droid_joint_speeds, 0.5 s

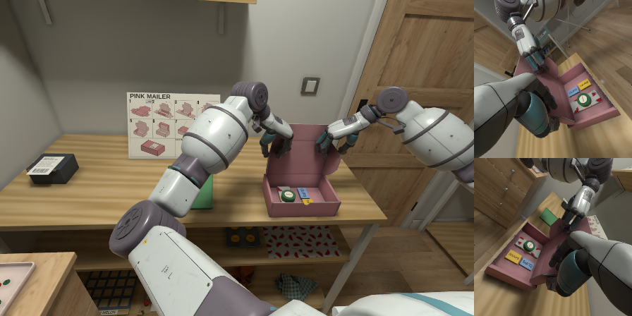R joints 84 33 -44 92 79 -81 -43, 789 -84 194, 20 -2 -98, 10 100 0, 25, tips 19 35 152, 29 80 153, 6 81 153. L joints 81 36 -41 94 78 -82 -42, 786 136 194, 20 4 -98, -17 99 1, 22, tips 19 -37 152, 30 -79 154, 7 -79 153. Torso joints 470. Base. Camera 89 338 649, 82 -9 -56, -7 -100 6

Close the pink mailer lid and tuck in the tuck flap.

[-0.01, 0.00, -0.01, 0.07, -0.07, 0.03, 0.09, 0.95, 0.003, 0.033, -0.009, 0.000, -0.018, -0.006, 0.000, -0.010, -0.004, -0.02, 0.00, -0.01, 0.07, -0.06, 0.04, 0.07, 0.93, 0.002, -0.027, -0.005, 0.000, 0.015, -0.004, -0.001, 0.004, 0.001, 0.000, 0.000, 0.000, 0.000]
